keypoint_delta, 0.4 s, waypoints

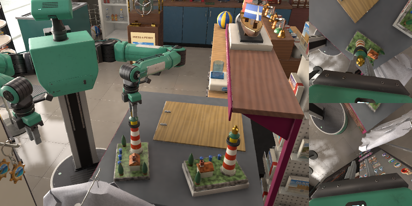R -458 617 749, 1 100 0, 80 -1 -61, 28. L -115 690 1018, 0 100 0, 46 0 -89, 24. Base. Camera 954, -1 53 85, 100 2 0

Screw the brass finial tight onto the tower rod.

L500501500482500518518500480 B500500500
